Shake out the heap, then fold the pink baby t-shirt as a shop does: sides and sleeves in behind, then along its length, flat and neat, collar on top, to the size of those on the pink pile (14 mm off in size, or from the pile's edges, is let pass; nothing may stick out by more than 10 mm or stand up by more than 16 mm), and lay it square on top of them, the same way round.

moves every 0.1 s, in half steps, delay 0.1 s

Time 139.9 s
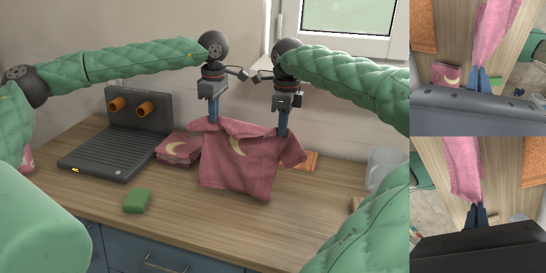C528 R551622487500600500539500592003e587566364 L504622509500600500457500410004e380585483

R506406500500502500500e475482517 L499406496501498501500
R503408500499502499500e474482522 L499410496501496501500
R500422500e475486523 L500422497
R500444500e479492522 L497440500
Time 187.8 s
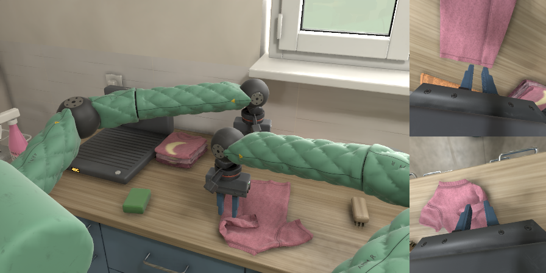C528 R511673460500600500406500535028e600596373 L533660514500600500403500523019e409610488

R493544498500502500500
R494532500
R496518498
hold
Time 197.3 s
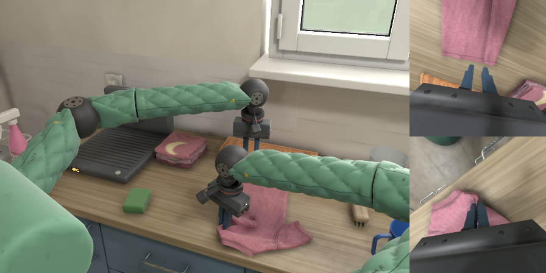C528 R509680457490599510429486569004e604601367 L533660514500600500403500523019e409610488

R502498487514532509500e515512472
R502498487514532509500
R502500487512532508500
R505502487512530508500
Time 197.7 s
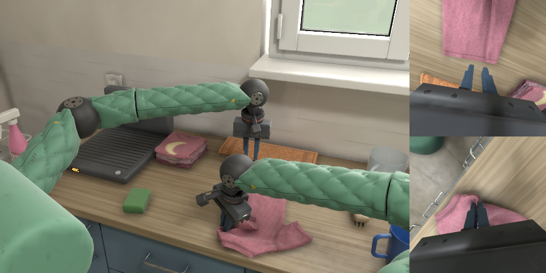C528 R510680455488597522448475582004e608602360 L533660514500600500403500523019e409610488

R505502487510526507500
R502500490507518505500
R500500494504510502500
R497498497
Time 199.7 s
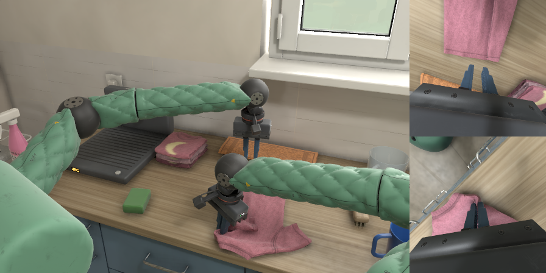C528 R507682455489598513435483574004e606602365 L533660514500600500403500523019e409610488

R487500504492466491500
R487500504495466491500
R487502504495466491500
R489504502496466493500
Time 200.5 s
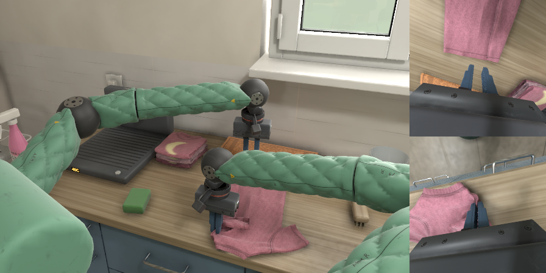C528 R503684457497600502406497534004e599601377 L533660514500600500403500523019e409610488

R493502501497480494500
R497500500500488497500
hold
hold
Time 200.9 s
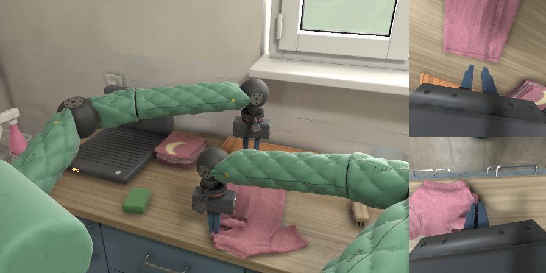C528 R503685457500600500402500521004e597600380 L533660514500600500403500523019e409610488

R496498498
R496498498500500500510
R497498500500500500505
R497498500500500500511
hold
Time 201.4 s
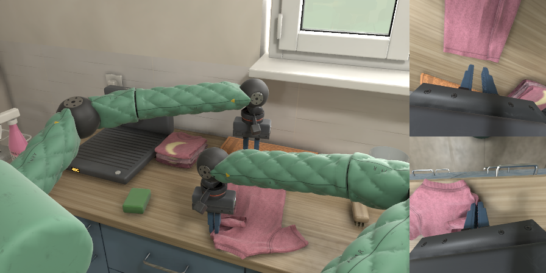C528 R503685457500600500402500521013e597601379 L533660514500600500403500523019e409610488

R497498497500500500513
hold
hold
R497496500
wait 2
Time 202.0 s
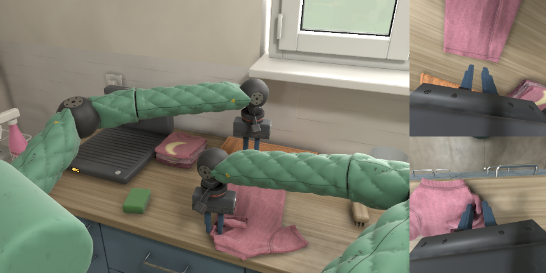C528 R503685457500600500402500521022e598601379 L533660514500600500403500523019e409610488

hold
R499478499
R499456499500500497503
R504436499500500497503e498480491
R514428501500500500506e502478482
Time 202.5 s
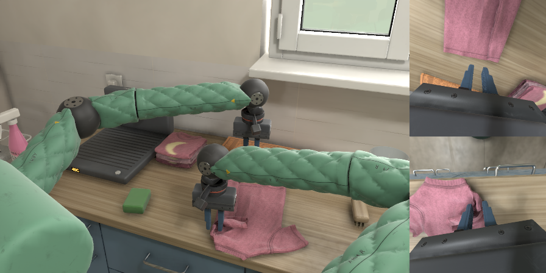C528 R503681457500600500402500521022e597599379 L533660514500600500403500523019e409610488

R537428507e511486471
R556436514e517496468
R560452515e517504474
R549470512e511508485
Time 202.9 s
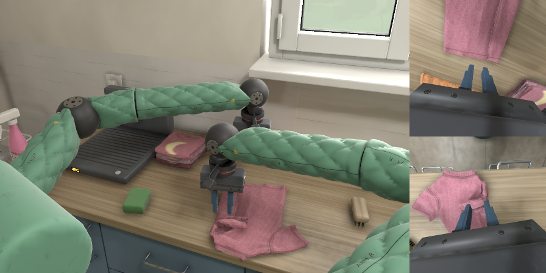C528 R510667459500600500402500521028e600594371 L533660514500600500403500523019e409610488

R525484507
R508492503499500499503
hold
R496498498
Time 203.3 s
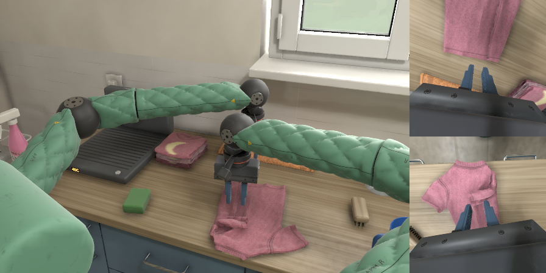C528 R518663461500600500402500521028e601594368 L533660514500600500403500523019e408610488

hold
hold
hold
hold
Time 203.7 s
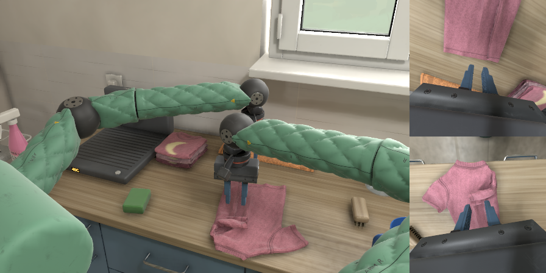C528 R518663461500600500402500521031e601594368 L533660514500600500403500523019e409610488

R513496491501508499500 L489498497
R535492479501516499505 L482498492500498500503
R558490466500526500500 L475496488500496500500
R572488460500532500509e534512436 L471494480500494500505
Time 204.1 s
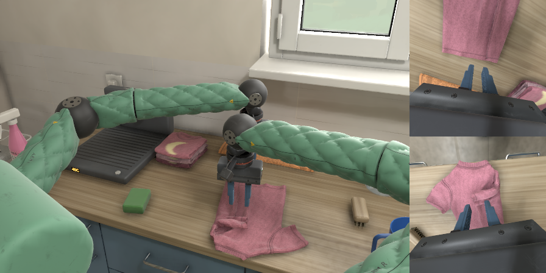C528 R521663459501600500404501527031e603594364 L532660513500600500403500523019e407610489

R575488461500534500500e529510435 L470496476500494500500
R571488462500534500504e527514437 L470498470500494500500
R568492465500534500500e524518443 L472498469499494499500
R565494467500536500504e522518447 L475498464
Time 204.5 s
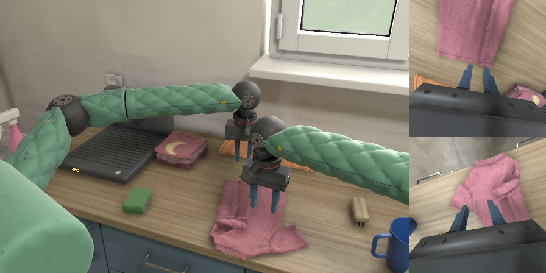C528 R537661451500600500413500549044e610596348 L526660508500600500402500519024e400609490

R559496470500534500500e517518454 L479498457500498500500
R559496470499536499504e516518455 L479500448500498500504
R559496470499536499500e513518461 L483504437
R556496473499536499504e513516461 L484508430
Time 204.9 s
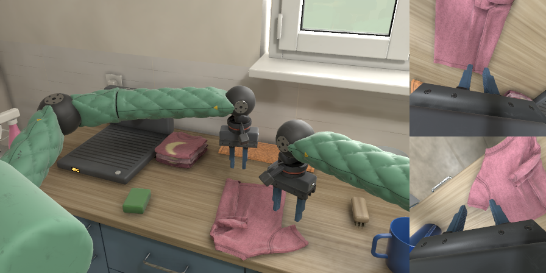C528 R551660444500600500428500570052e615599335 L522661499500600500401500516024e395608490

R551496475500534500500e511516465 L487512424
R548496478501534499503e510516466 L489514423
R539496480501536499500e505512476 L493516428
R529498484500536500504 L497518435
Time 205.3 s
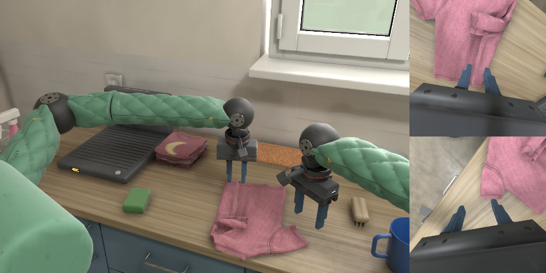C528 R563660439500600500449500586059e617602325 L520663484500600500401500516028e393608491

R517498489499534499500 L500518441
R510498493499534499503 L501520448
R506498495500534500500 L503524453
R506498495500536500500e500498503 L507526455e528512498
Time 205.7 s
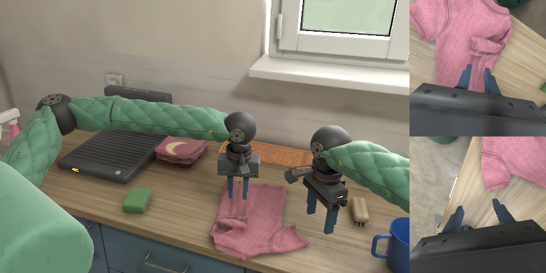C528 R568661437500600500472500596066e618603321 L520668471500600500401500516028e395609491

R504500496500536500500e500496503 L510530458
R502500496501534499504 L510530461
R500502497500528500500 L510528469
R497500500500520500500 L508518479
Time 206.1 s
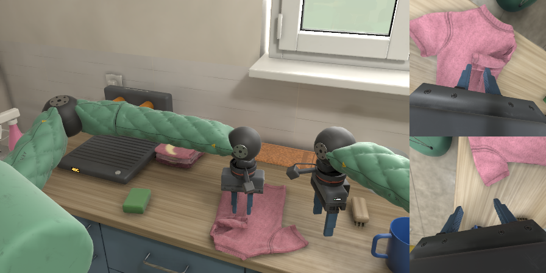C528 R569661436500600500498500600070e618603319 L522675463500600500401500516028e399610490

R497498500500510500500 L503508492
hold
hold
hold
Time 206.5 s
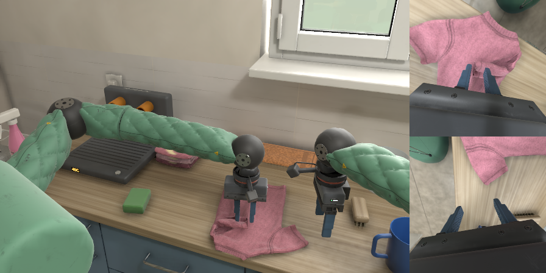C528 R569662436500600500508500600070e618603319 L524678460500600500401500516028e401612490

hold
L497502500
L497508500
L497514500
L499518499
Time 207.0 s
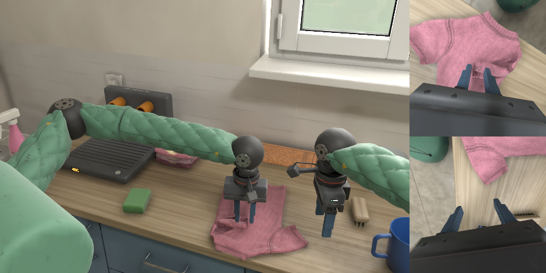C528 R569662436500600500508500600070e618603319 L524679460500600500401500516028e401612490

L499520499
L499520499
L497518500
L497512500
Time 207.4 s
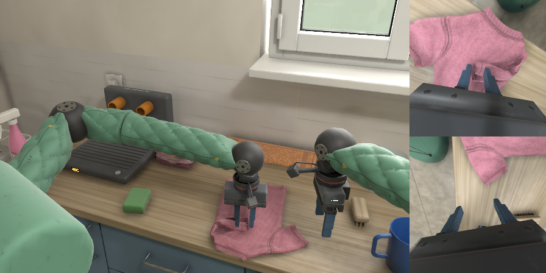C528 R569662436500600500507500600070e618603319 L524683460500600500401500516028e402615491

hold
hold
hold
hold
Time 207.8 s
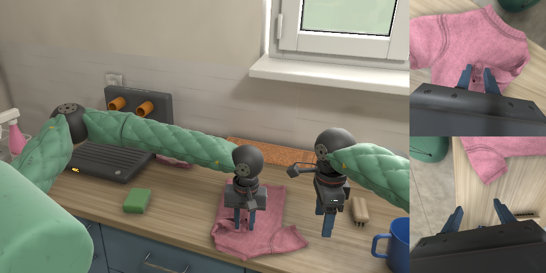C528 R569662436500600500507500600070e618603319 L524685460500600500401500516028e402616491

L496498498
L496498498500500500493
L494498500
L494498500500500500487
hold
L496496498500500500494
L494496500
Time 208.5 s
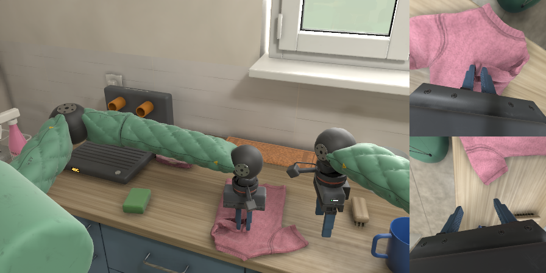C528 R569662436500600500507500600070e618603319 L523685460500600500401500516015e401616491

L494496500501500499497
L493498498
L494498497500500500500
hold
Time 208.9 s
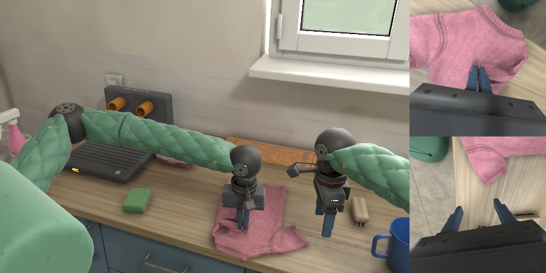C528 R569662436500600500507500600070e618603319 L522685461500600500401500516005e400616491

hold
hold
L497498500
hold
hold
L496498498
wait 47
R493500501500506500500 L493484498
